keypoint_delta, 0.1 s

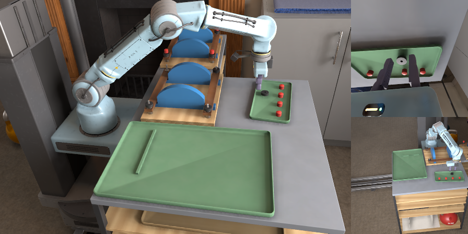R 266 605 1056, 0 100 -1, 16 1 99, 36. Base. Camera 654, -4 58 82, 100 6 0

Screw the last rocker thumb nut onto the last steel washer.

R517506487512500500487500501 B500500500
